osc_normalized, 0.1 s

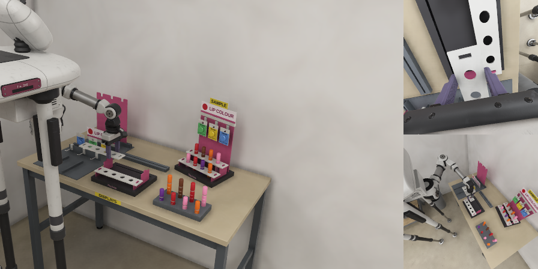R 585 -50 121, 0 1 -100, -100 0 0, 53. Base. Camera -721 -1113 948, 84 38 -39, 44 -89 8

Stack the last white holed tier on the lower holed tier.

[0.011, -0.168, 0.014, 0.000, 0.000, 0.000, 0.20, 0.000, 0.000, 0.000]
